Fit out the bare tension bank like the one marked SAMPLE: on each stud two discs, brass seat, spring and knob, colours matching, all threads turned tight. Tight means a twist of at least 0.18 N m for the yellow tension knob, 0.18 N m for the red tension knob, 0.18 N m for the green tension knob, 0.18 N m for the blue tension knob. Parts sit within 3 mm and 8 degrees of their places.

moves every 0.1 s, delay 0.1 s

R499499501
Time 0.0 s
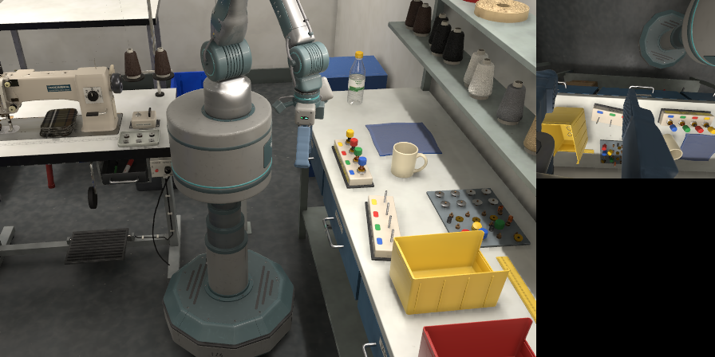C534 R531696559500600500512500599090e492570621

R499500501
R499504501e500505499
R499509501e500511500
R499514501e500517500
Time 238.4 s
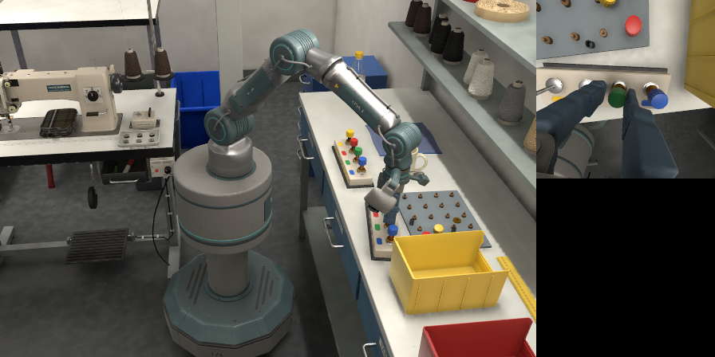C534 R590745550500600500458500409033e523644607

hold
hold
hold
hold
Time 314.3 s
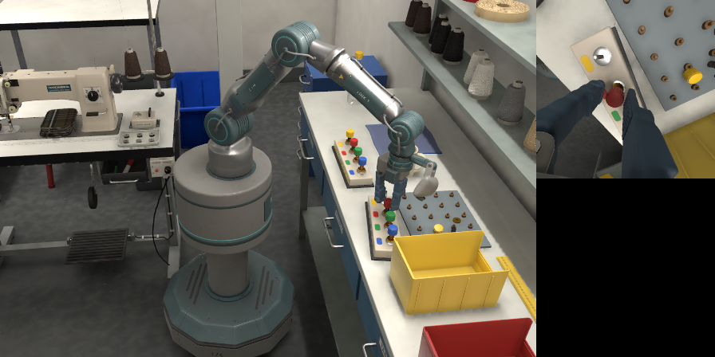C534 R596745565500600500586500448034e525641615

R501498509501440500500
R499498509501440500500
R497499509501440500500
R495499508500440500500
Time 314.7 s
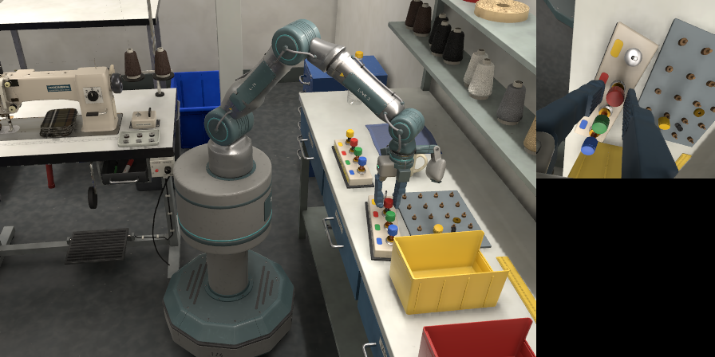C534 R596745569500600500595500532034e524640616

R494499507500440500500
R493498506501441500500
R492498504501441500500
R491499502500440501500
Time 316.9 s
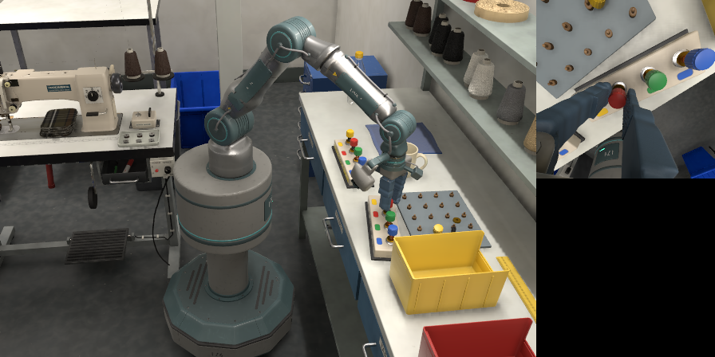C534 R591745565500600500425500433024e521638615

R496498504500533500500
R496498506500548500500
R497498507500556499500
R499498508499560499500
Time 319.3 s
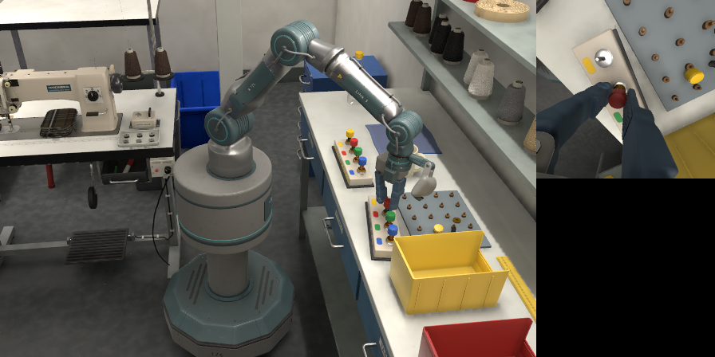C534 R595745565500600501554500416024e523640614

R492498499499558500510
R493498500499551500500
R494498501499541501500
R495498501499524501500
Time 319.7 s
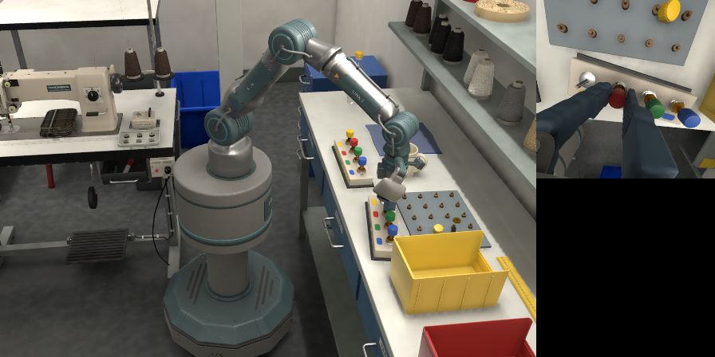C534 R592745564501600500478500402030e522639615

hold
R499499501500501500500
hold
hold
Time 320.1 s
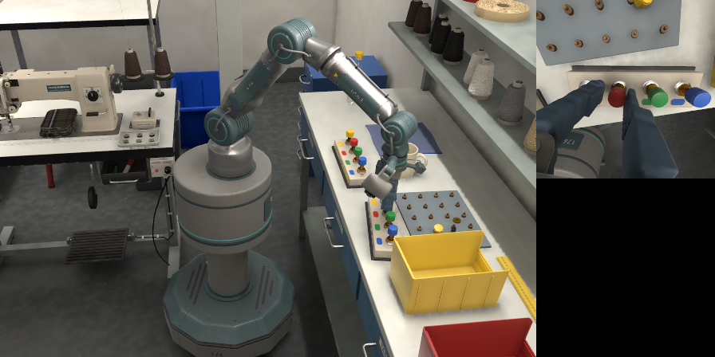C534 R592745564500600500465500406034e522639615

hold
R501499499500484500500
R502499497500467500500
R504499498500453500500
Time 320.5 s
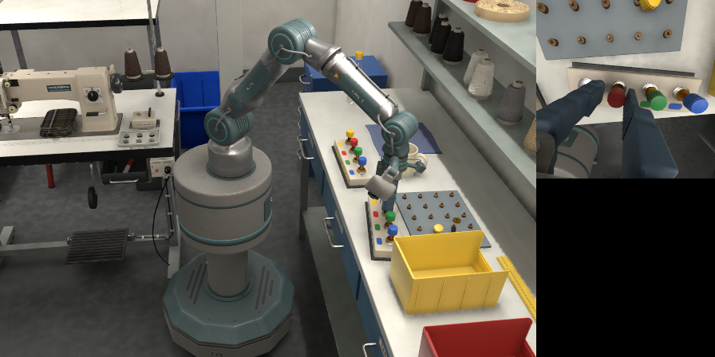C534 R592745564500600500487500401034e523640614

R506498501500445500500
R507498504500441500500
R507499505500440500500
R505499506500440500500
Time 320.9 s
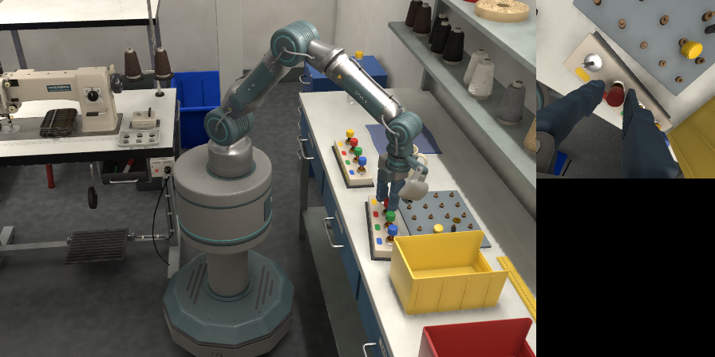C534 R595745564500600500564500423034e524641614

R504498507500440500500
R502498508500440500500
R501498509500440500500
R499498509501441500500
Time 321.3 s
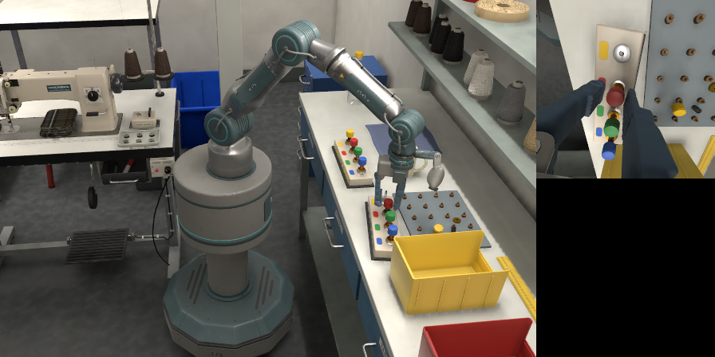C534 R597745567500600499600500500034e525640616

R497499509501441500500
R495499508501440500500
R494498507500440500500
R493498506500440500500
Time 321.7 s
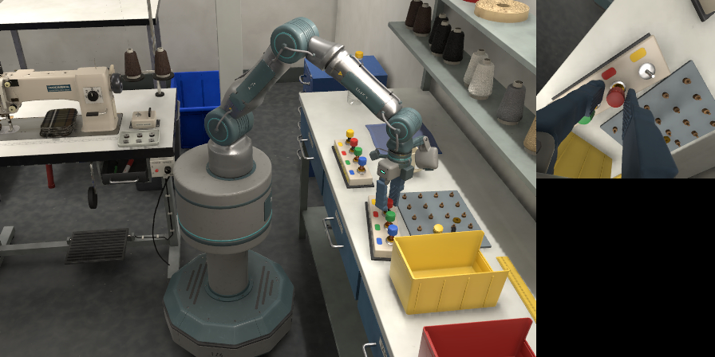C534 R595745570500600500565500576034e523639617

R492499505500440501500
R492499503500441501500
R492499501501441501500
R491498499501440500500
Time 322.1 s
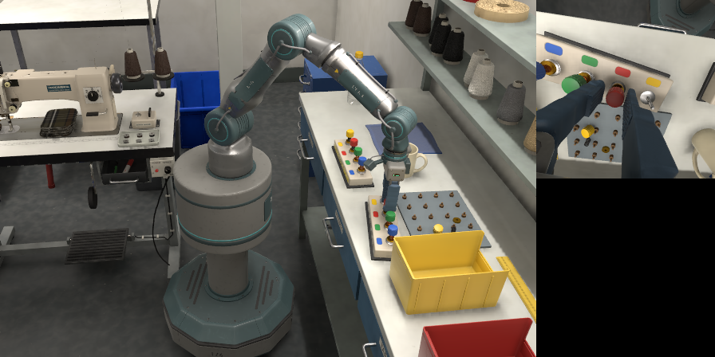C534 R592745571500600500483500599034e521637618

R491498497500440500500
R492498496500440500500
R494499495500440501500
R496499494500440501500
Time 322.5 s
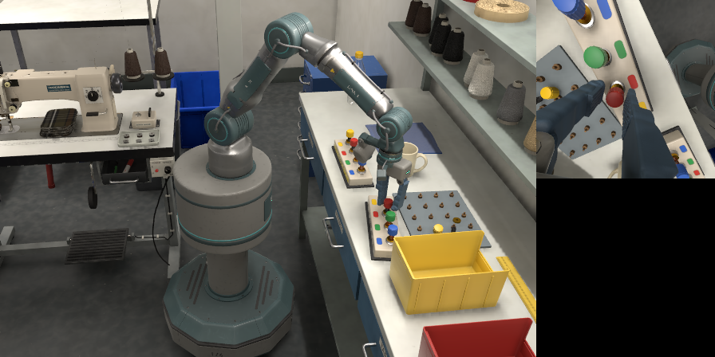C534 R589745569500600500414500550034e520637618

R498499493500441501500
R499498493500441500500
R500499494500442500481
R502498496500448500500
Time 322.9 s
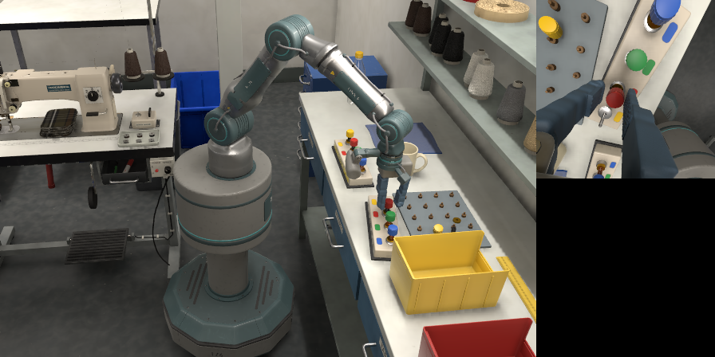C534 R589745566500600500405500468034e520638616

R504498498500459500500
R503498499500476500500
hold
hold
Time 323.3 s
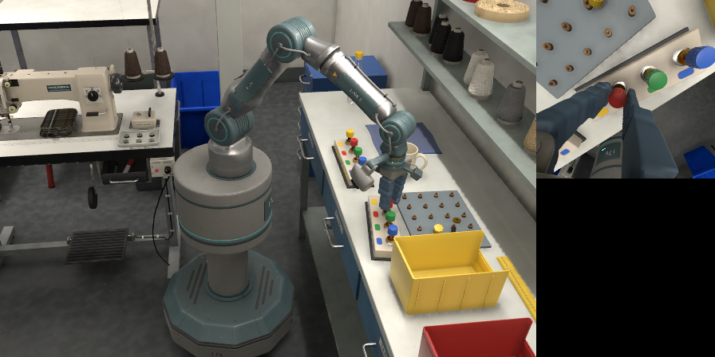C534 R590745565500600500425500433024e521639615

hold
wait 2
R498498502499516500500
R497498504499533499500
R497499505499548499500
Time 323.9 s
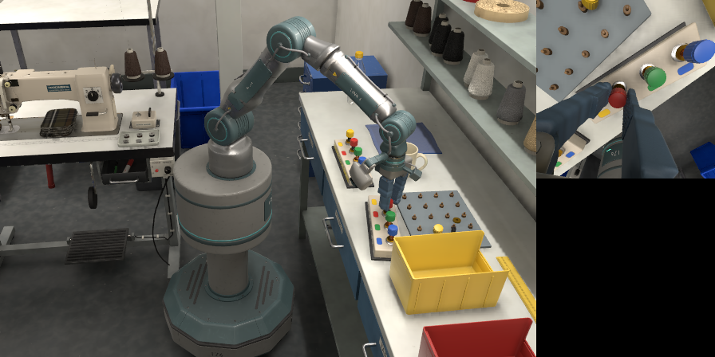C534 R590745566500600500412500452024e521638616

R497499506500555500500
R499499507500559499500
R500499507500560499500
R501499506500560499500
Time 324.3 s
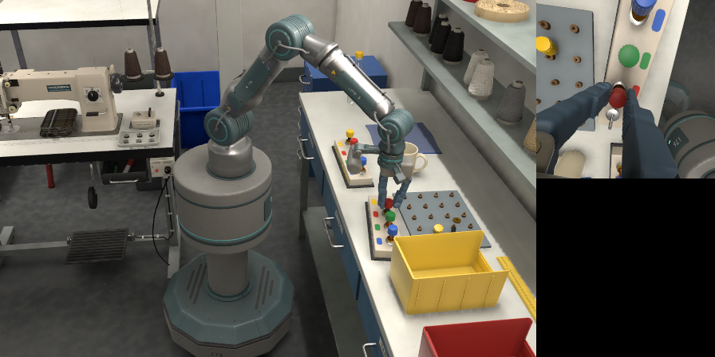C534 R590745568500600500405500532024e520637617

R503499506500560499500
R504499505499560499500
R505499504499560499500
R505499502499560499500
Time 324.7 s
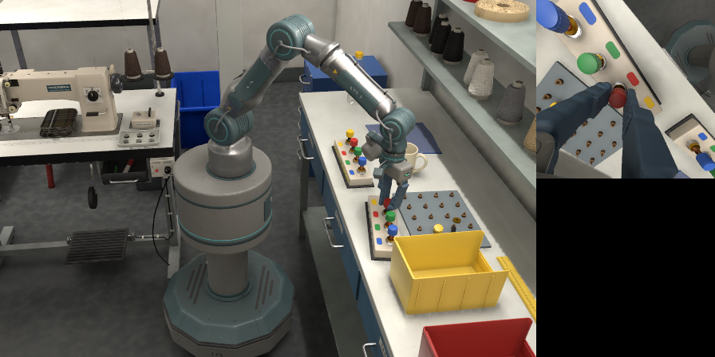C534 R592745570499600500464500593024e521638617

R505498501499560499500
R505498500499560499500
R505499498499560499500
R505498497498560499500
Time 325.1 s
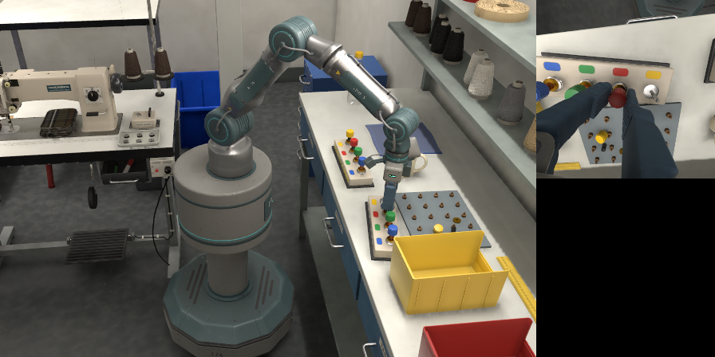C534 R594745570500600501548499588024e523639617

R504498496498560500500
R503498495498559500500
R501498494499559500500
R500498494499560500500
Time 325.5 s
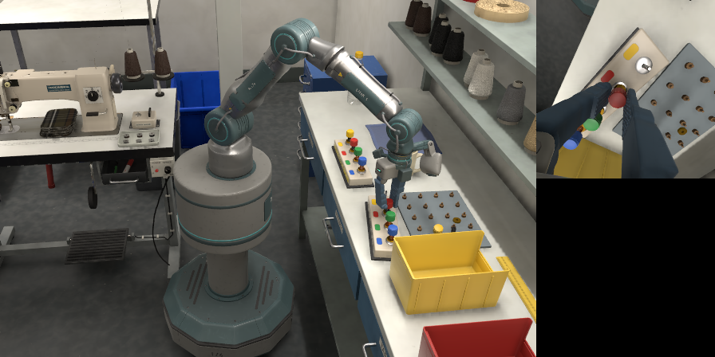C534 R596745568500600501598500520024e524640616

R499498494498560500500
R497498494498560500500
R496498495499560500500
R495498496499560500500
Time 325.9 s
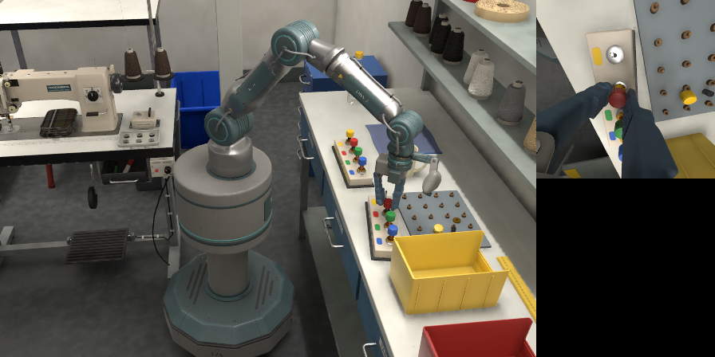C534 R595745566500600501578500437024e524641614

R494498497499559500500
R493498498499560500500
R493498499499559500510
R493498500499552500500
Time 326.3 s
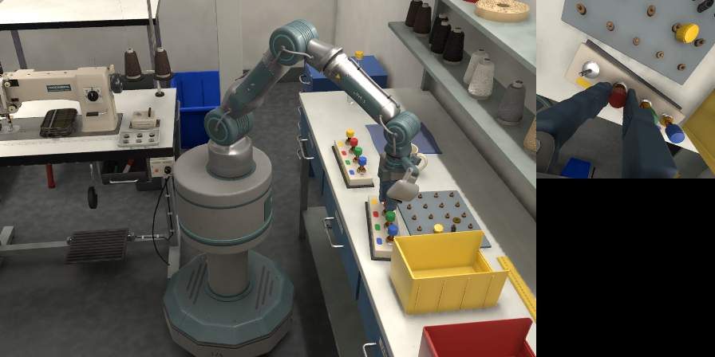C534 R593745564501600501504501400026e523640614

R494499501499542501500
R497499502499525501500
hold
R499498501500501500500
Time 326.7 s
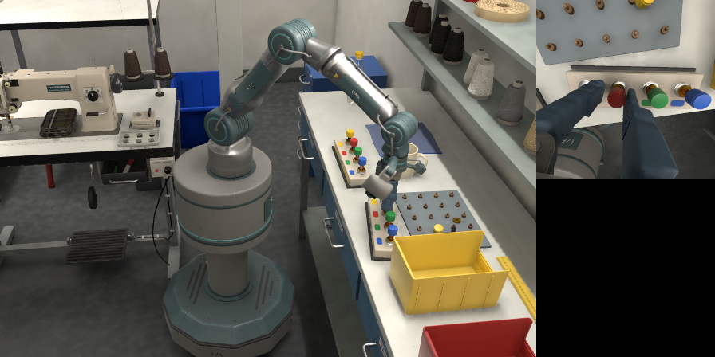C534 R592745564500600500465500406034e522639615

hold
hold
hold
R500499499500486500500
R502499498500470500500
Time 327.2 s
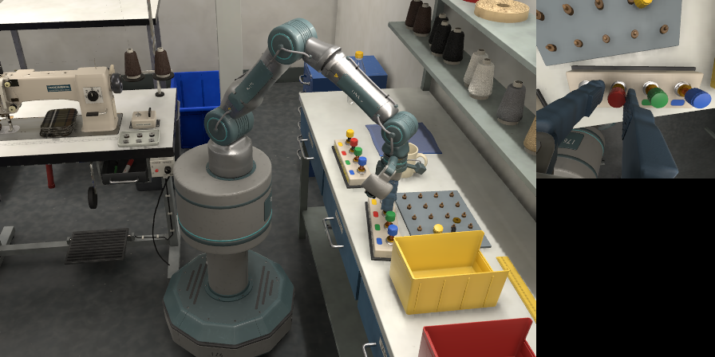C534 R592745564500600500467500406034e522639614

R504499498500457500500
R506498501500449500500
R507498503500445500500
R506499504500445500500
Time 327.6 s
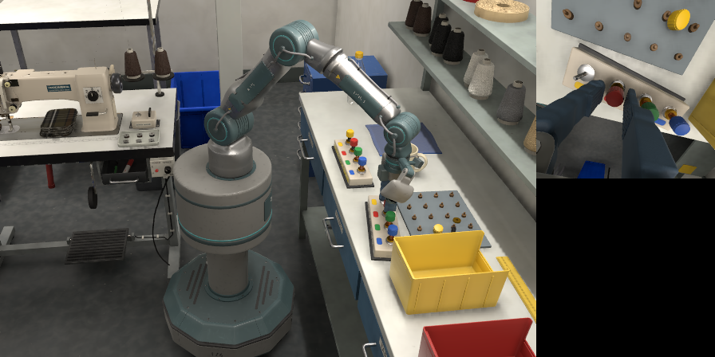C534 R594745564500600500531500405034e524641614

R505499505500445500500
R504498506500445500500
R503498507500445500500
R501498508501446500481
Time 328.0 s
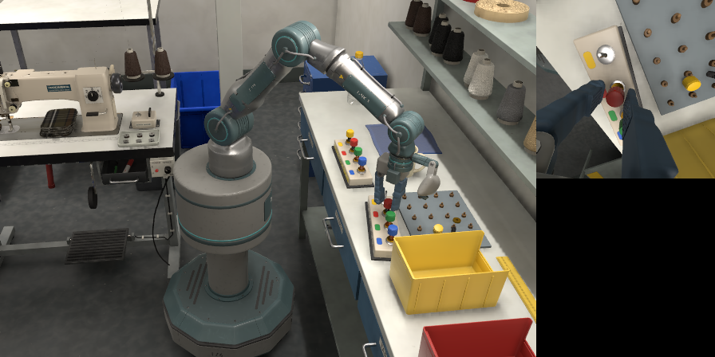C534 R596745566500600500590500456034e525641615

R498499507501453500500
R496499506500462500500
R497499504500478500500
hold
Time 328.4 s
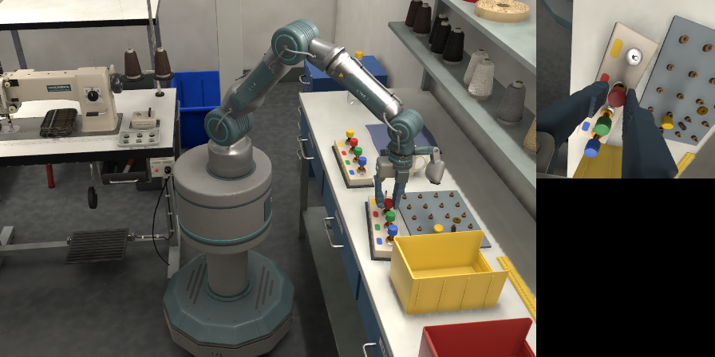C534 R596745568500600499598500517024e524640616

R499498502
hold
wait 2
R499498501500514500500
R499498499500529500500
